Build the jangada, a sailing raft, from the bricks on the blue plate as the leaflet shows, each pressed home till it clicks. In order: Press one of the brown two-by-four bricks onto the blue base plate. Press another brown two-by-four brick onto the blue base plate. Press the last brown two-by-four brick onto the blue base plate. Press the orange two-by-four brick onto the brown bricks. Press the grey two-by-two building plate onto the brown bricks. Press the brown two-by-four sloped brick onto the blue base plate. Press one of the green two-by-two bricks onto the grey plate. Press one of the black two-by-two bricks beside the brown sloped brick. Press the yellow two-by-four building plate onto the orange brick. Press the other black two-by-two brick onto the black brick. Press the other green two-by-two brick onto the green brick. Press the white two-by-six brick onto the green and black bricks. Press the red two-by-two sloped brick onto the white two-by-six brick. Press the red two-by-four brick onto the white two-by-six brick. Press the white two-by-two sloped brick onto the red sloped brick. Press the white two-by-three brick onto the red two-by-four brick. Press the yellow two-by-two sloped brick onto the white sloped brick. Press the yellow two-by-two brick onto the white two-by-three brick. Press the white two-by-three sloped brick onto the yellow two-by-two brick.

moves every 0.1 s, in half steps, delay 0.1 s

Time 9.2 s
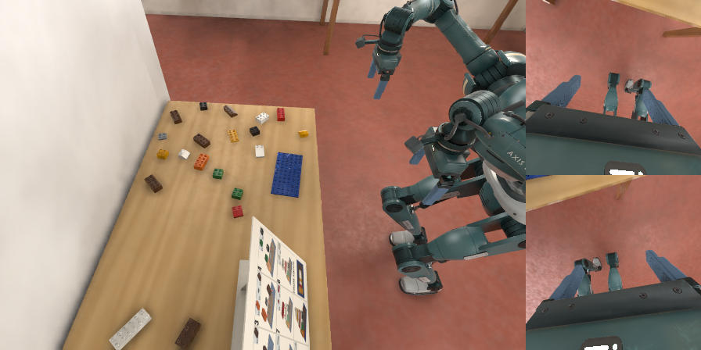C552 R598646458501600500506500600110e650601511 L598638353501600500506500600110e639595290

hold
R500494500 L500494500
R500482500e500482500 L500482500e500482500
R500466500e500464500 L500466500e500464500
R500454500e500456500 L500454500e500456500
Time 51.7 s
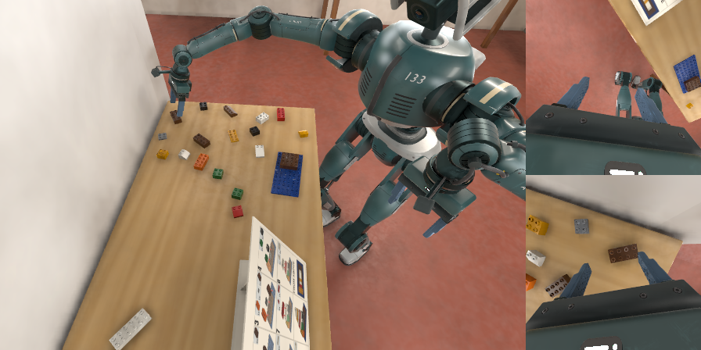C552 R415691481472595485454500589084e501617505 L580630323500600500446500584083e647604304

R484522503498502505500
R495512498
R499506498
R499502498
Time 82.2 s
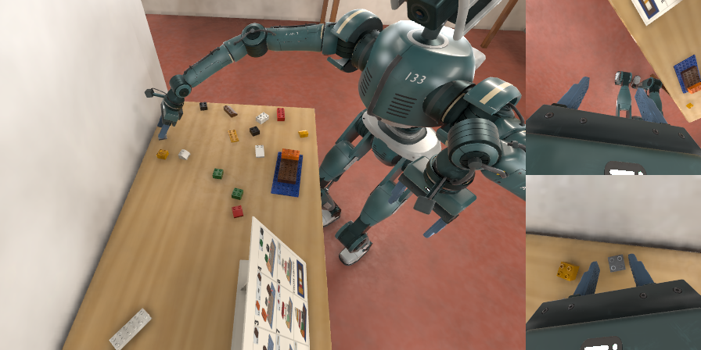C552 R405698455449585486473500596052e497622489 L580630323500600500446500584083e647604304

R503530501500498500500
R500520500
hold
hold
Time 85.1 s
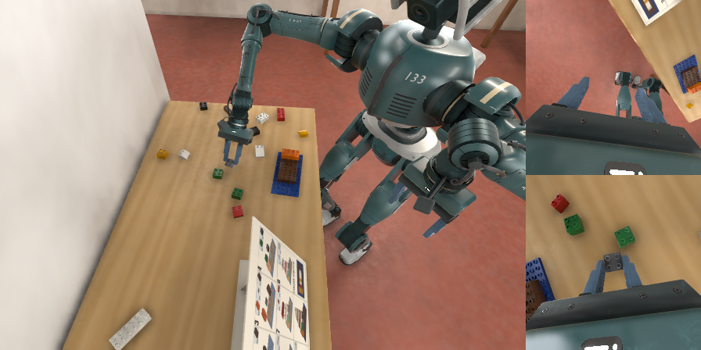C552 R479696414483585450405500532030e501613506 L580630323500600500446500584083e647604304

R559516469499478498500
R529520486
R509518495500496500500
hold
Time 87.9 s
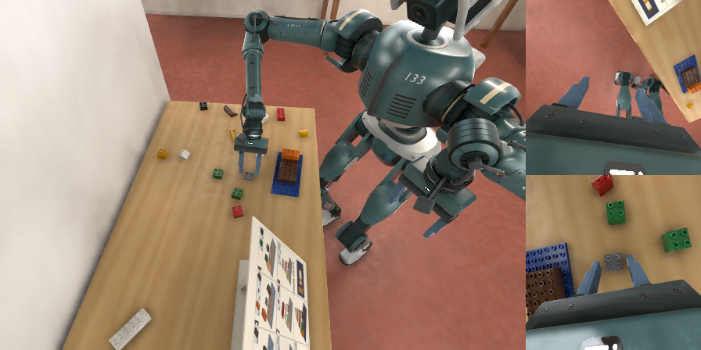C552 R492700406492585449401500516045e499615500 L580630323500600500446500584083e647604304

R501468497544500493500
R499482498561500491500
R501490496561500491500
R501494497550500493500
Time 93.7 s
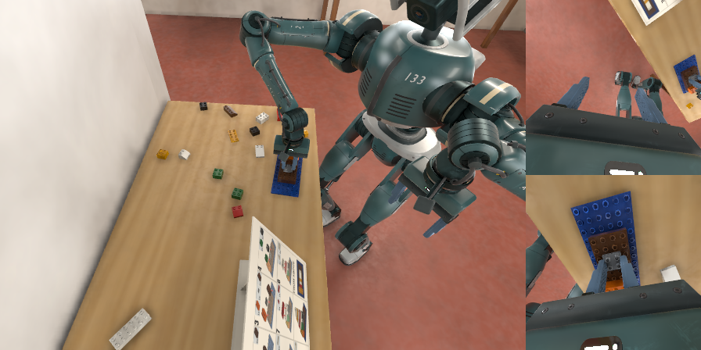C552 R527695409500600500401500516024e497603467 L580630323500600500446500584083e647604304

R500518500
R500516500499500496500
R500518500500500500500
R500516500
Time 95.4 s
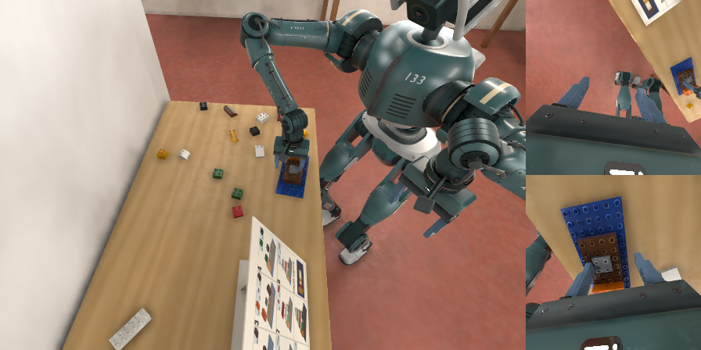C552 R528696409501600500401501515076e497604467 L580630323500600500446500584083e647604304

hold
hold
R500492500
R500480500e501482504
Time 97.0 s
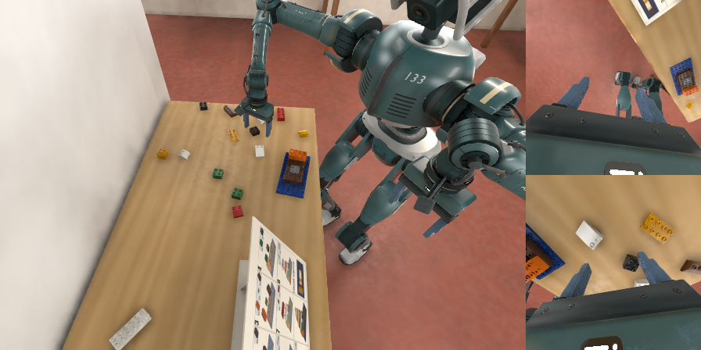C552 R498690452500600499415501553083e509608520 L580630323500600500446500584083e647604304

R430506597500528500500
R430506597501526502500
R432506596501526502500
R435506593500526500500
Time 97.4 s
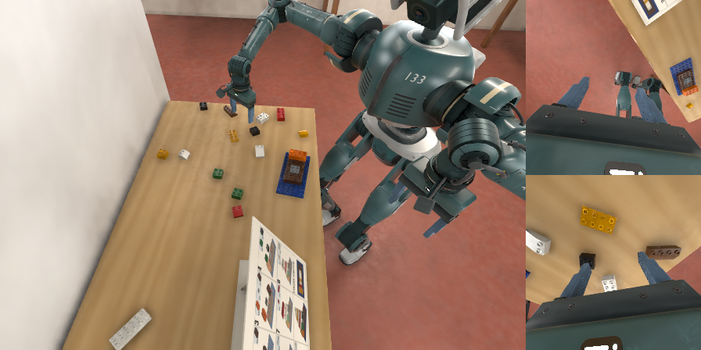C552 R483691474500600500428501570083e520612533 L580630323500600500446500584083e647604304

R442508582500522500500
R452508568501518502500
R465512546503514501500
R482516521
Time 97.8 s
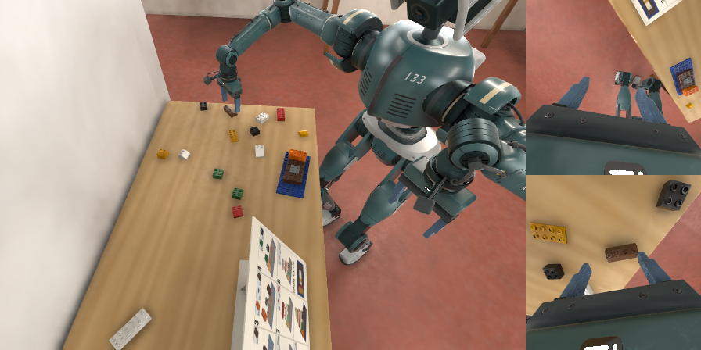C552 R471693491500600499440501580083e525614537 L580630323500600500446500584083e647604304

R494516506
hold
hold
hold
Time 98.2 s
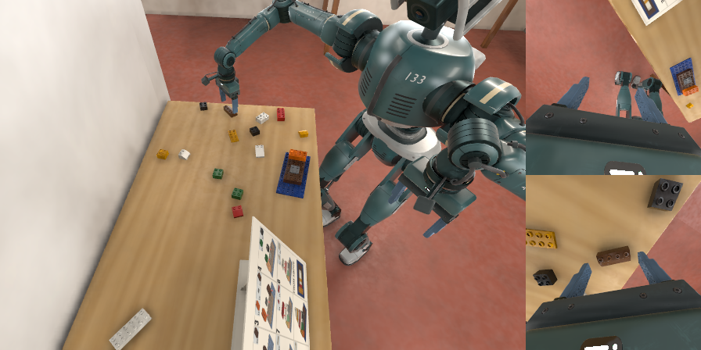C552 R470695493500600500441500581083e524614537 L580630323500600500446500584083e647604304

hold
R503514501
R504526505
R504530505500498500500
R501528502
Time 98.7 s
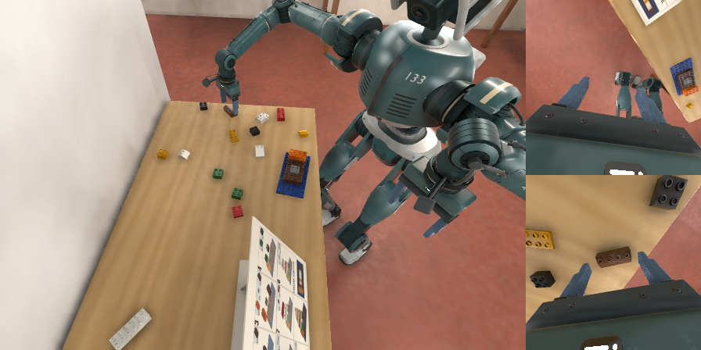C552 R470699493500600500441500581083e524614536 L580630323500600500446500584083e647604304

R500516500
hold
R500500500
hold
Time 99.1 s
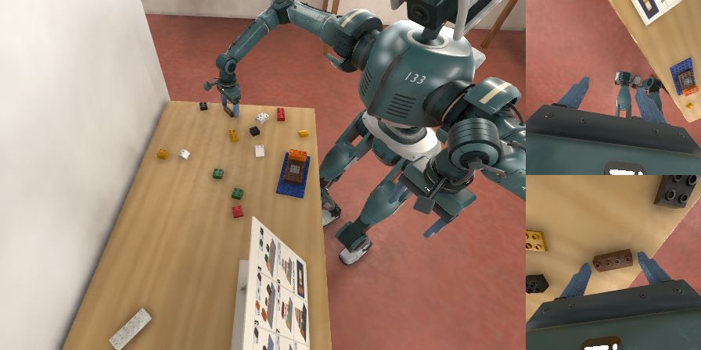C552 R470702494500600500441500580083e523615536 L580630323500600500446500584083e647604304

R500500500500500500460
R500500500500500500460
R500500500500500500460
R500500500500500500460
R500500500500500500460
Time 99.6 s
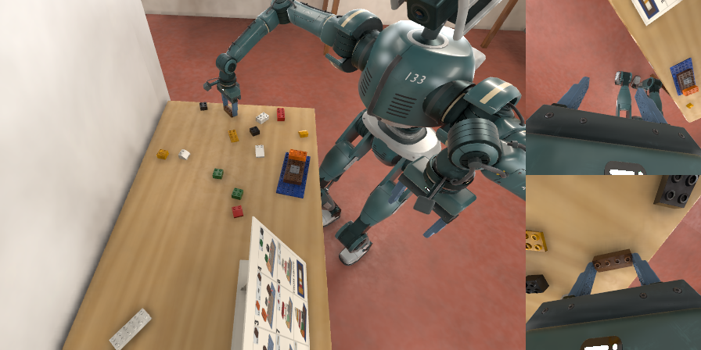C552 R470702494500600500441500580063e523615536 L580630323500600500446500584083e647604304

R500500500500500500490
R500498500500500500490
R500486500500500500490
R501472497500498500500
R507464489500488500500
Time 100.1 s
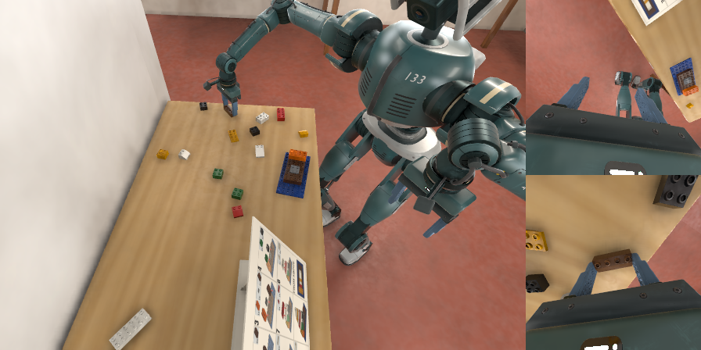C552 R470701494500600500441500580062e523615536 L580630323500600500446500584083e647604304

R512462479500474500500
R523472458500452500500
R534484439500434500500
R540492428500420500500
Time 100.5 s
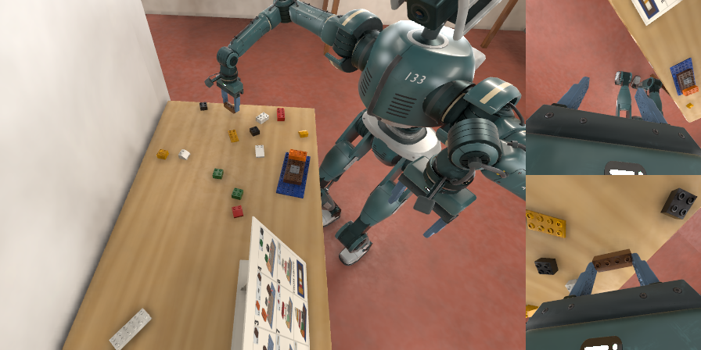C552 R473693488500600500425500567062e525614537 L580630323500600500446500584083e647604304

R541494424500414500500
R542496421500412500500e468488469 Le500502500
R544496421500412500500e466484463
R542494421501412502500
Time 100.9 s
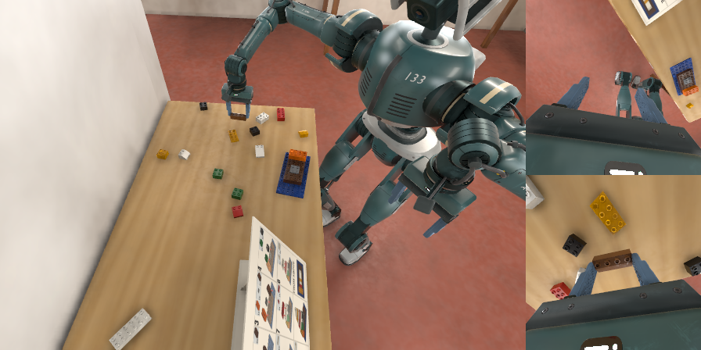C552 R483692470500600500400500501062e517612530 L580630323500600500446500584083e647605304

R543496423500414500500
R543498423500414500500
R545496423500412500500
R544496421500412500500e459484432
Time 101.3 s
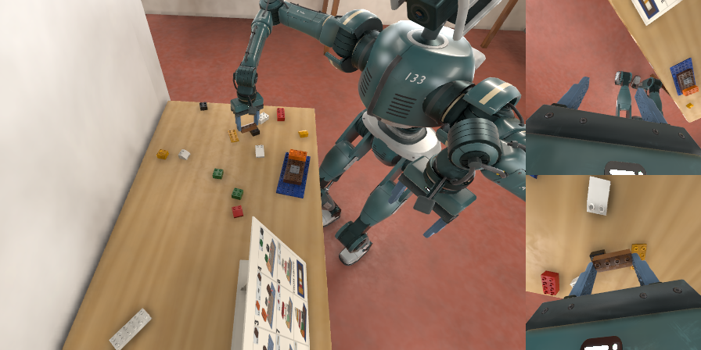C552 R491691455500600500416500446062e511610522 L580630323500600500446500584083e647605304

R542496421500412500500 Le500500500
R542494421500412500500
R545496423500414500500
R543498423500414500500
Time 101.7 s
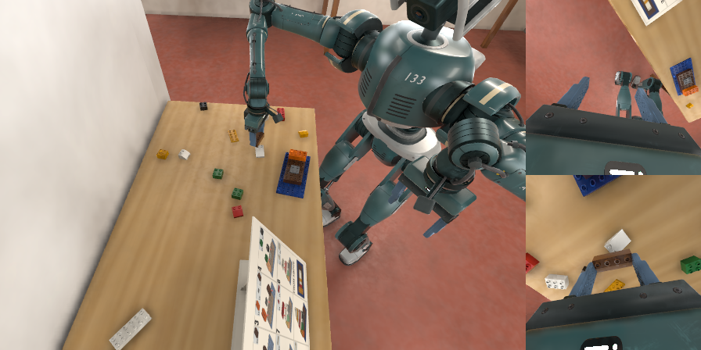C552 R501690437500600500469500405062e502607507 L580630323500600500446500584083e647605304

R542496421500412500500
R542496421500412500500
R542496421500412500500
R542496421500412500500e493492413
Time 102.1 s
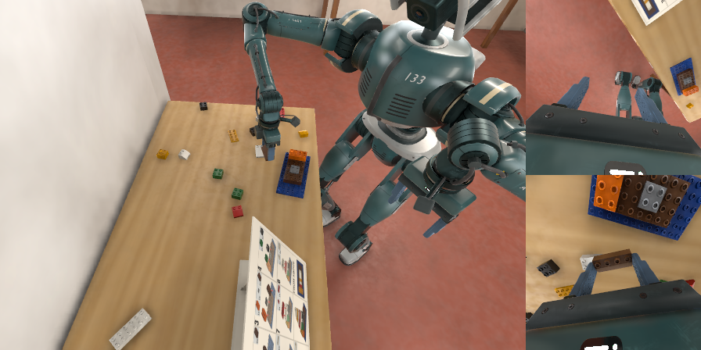C552 R510689420500600500534500406062e497606488 L580630323500600500446500584083e647605304

R543496423500412500500e499490413
R542496426500416500500
R539500429500422500500
R532504440500434500500
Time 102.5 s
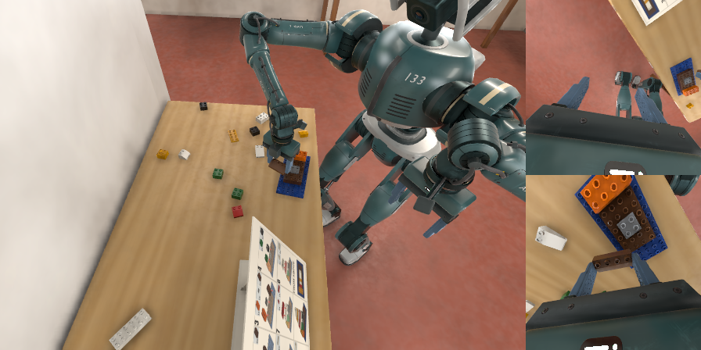C552 R520689401500600501588500453062e497606464 L580630323500600500446500584083e647605304

R525510455500450500500
R513514476497470499500
R505516490497488499500
R499512498
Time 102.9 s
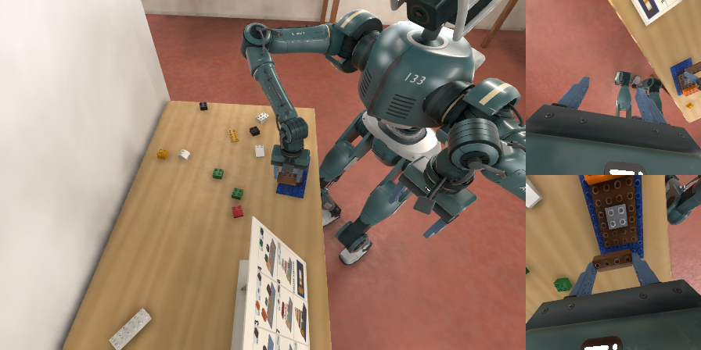C552 R525691393500600500599500484062e498608457 L580630323500600500446500584083e647605304

R500508500
hold
hold
hold
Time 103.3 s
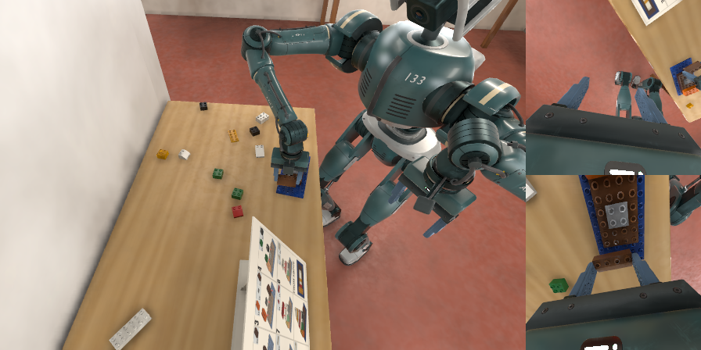C552 R525692393500600500599500484062e498609457 L580630323500600500446500584083e647605304

R510500499500504500500e503492490
R519500500502508499500
R519500500502508499500
R515502499502508499500
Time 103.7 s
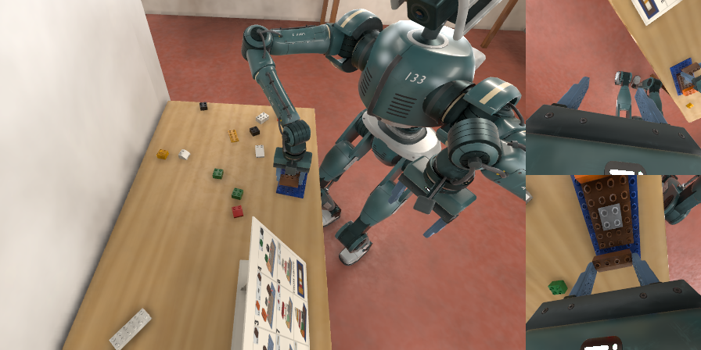C552 R527692393501600500598500480062e498608456 L580630323500600500446500584083e647604304

R510502499
R506500500
hold
hold
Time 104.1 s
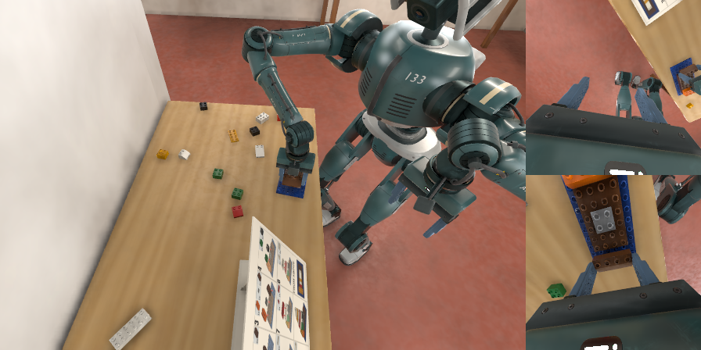C552 R529693393501600501597499477062e499608454 L580630323500600500446500584083e647605304

hold
R500510500
R500520500498500501500
R501524502
R501520504
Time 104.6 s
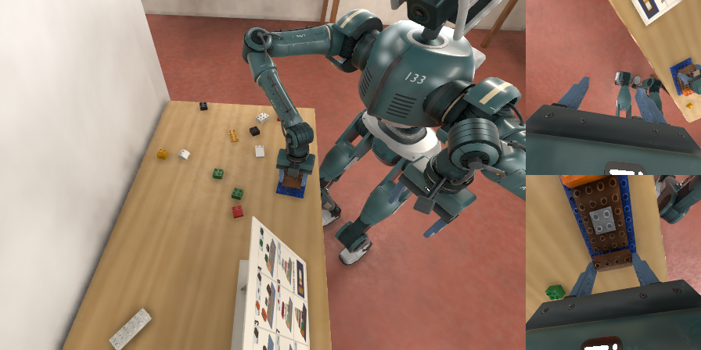C552 R529695393501600500597499477062e499609454 L580630323500600500446500584083e647605304

R501516502
R500512500
R500510500
R501508502
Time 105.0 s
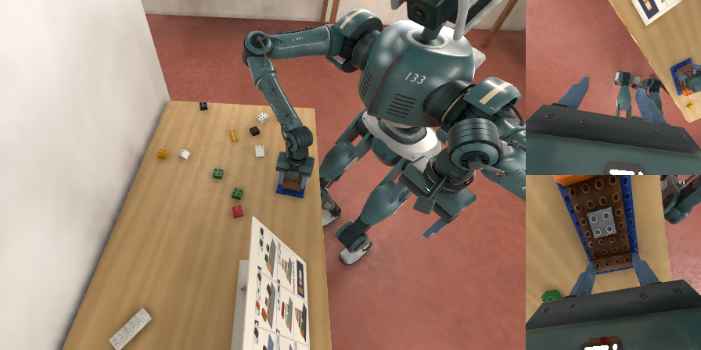C552 R529698393501600500597500477062e499612454 L580630323500600500446500584083e647605304

hold
R500502500
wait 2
R500510500
R500520500501500497500
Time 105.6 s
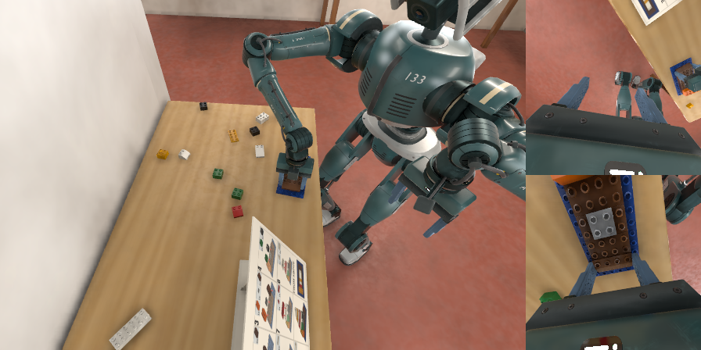C552 R529699393500600500597500478062e499612454 L580630323500600500446500584083e647605304

R500524500
R500524500
R500522500500500500500
R500520500501500502500
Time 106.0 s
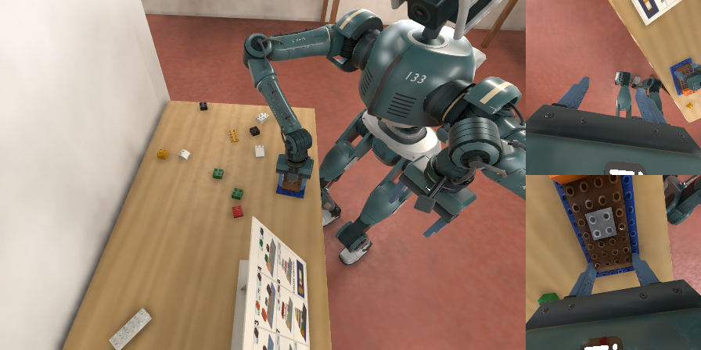C552 R529700393501600501597499478062e499613454 L580630323500600500446500584083e647604304

R500512500
R500504500500500500500
R500502500
hold
hold
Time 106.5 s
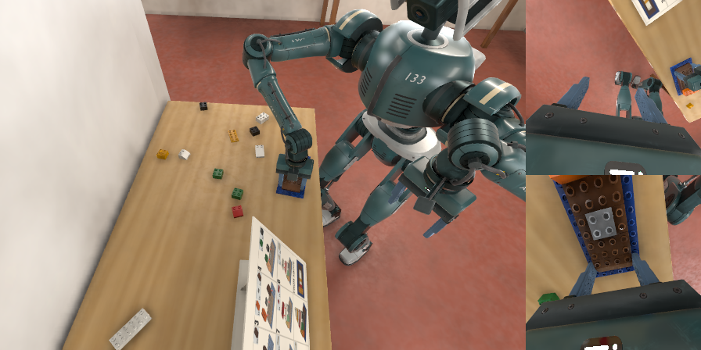C552 R529700393501600501597499478062e499613454 L580630323500600500446500584083e647605304

hold
R500502500500500500510
hold
hold
hold
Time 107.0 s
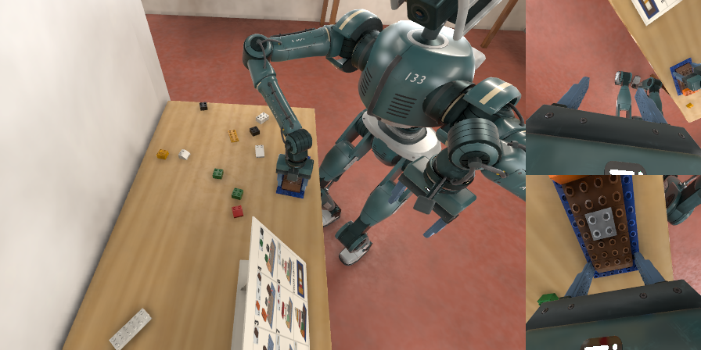C552 R530701393501600501597499478072e499613454 L580630323500600500446500584083e647605304

R500498500
R500486500
R498474501
R490466501500506500500
R476464504500516500500
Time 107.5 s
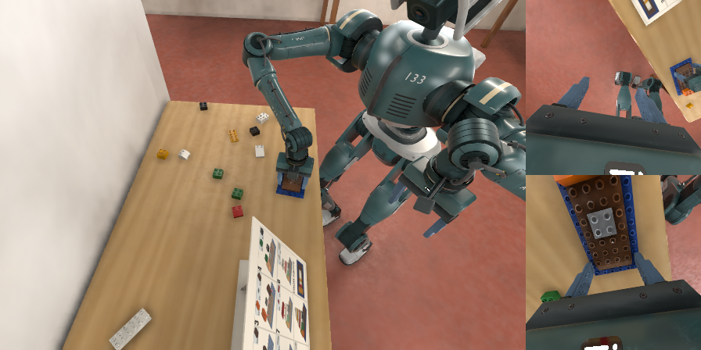C552 R529697393501600501597499477072e498611455 L580630323500600500446500584083e647605304

R450472509500534500500e494478530
R427486515500550500500
R407494518498562501500
R393498521498572501500
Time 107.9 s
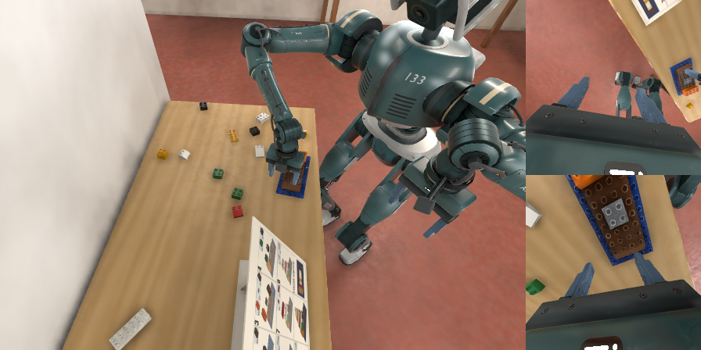C552 R519692395501600501589500455072e497608461 L580630323500600500446500584083e647605304

R385500524500576500500e494504538
R383502522500576500500e497500533
R385502522500576500500e498504520
R389500522500574500500
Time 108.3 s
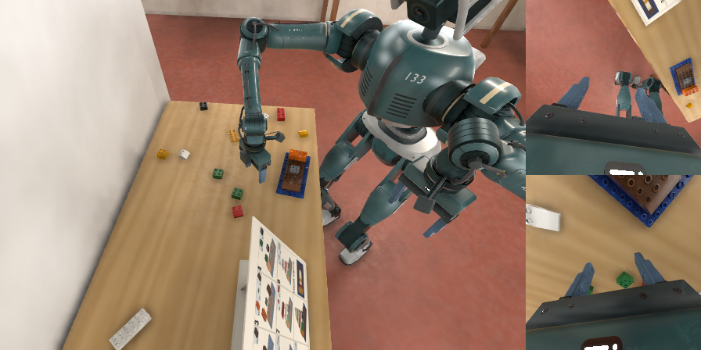C552 R495692400501600500551499414072e496609470 L580630323500600500446500584083e647604304

R399500521499568503500
R410502517499560503500
R427504515501548502500
R446506510500536500500
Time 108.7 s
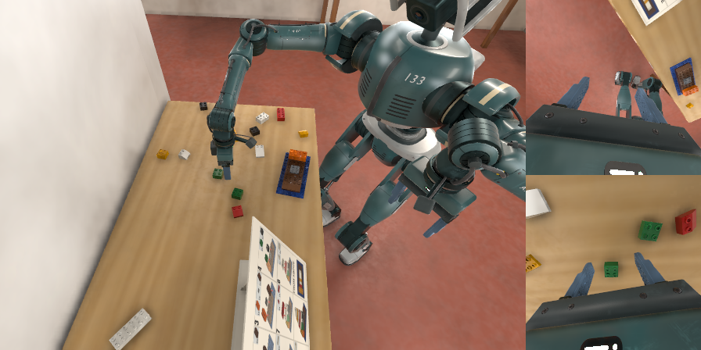C552 R470692405500600500497500400072e496612471 L580630323500600500446500584083e647605304

R470512504500520500500
R487516500
hold
R500504500
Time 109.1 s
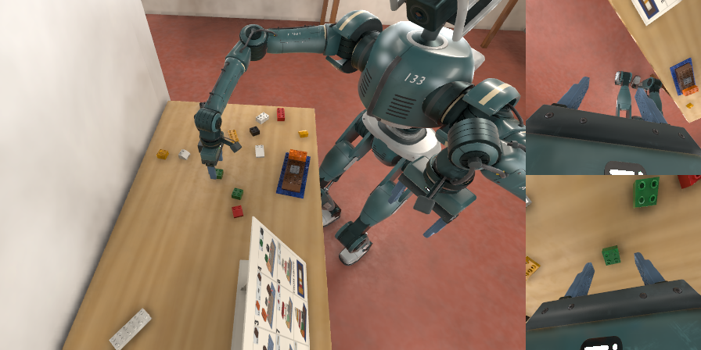C552 R465695406501600500484500401072e496614470 L580630323500600500446500584083e647605304

hold
hold
R501514502500500500480e501496496
R503528503e501506497
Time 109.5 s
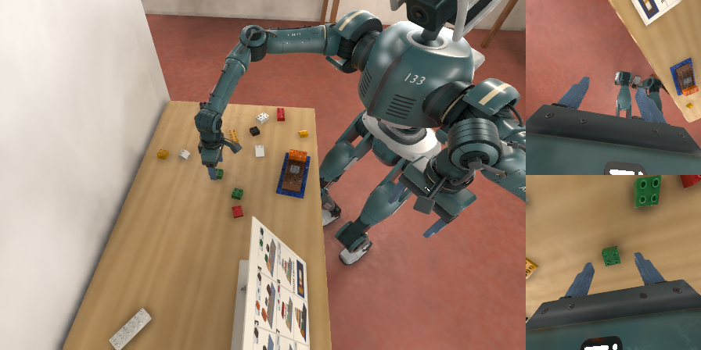C552 R465696407500600500484500401072e496614469 L580630323500600500446500584083e647605304

R503532501
R501530502
R500516500
hold
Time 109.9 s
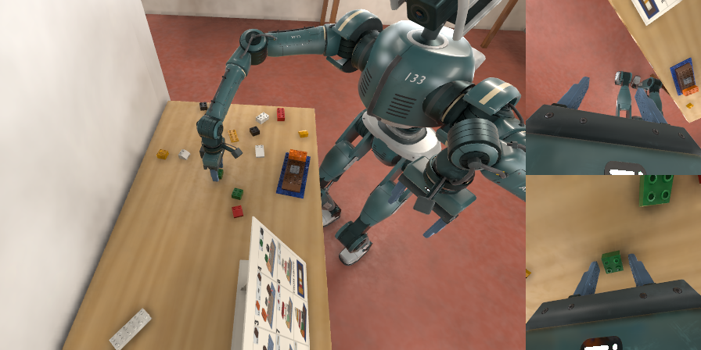C552 R465702407500600500484500401052e496617469 L580630323500600500446500584083e647605304

hold
R500500500500500500460
R500500500500500500460
R500500500500500500460
R500500500500500500462
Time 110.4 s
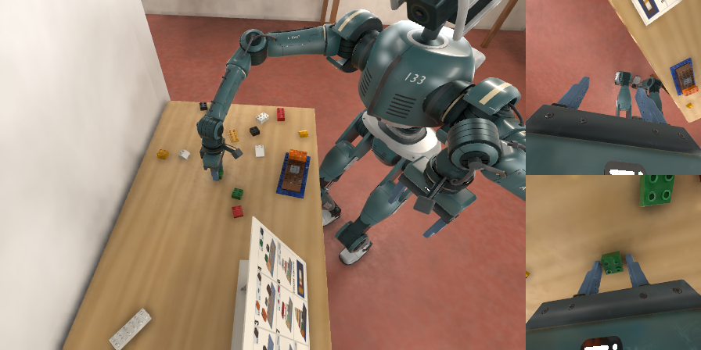C552 R465702407500600500484500401038e496617469 L580630323500600500446500584083e647605304

hold
hold
R500498500
R500486500
R502474499
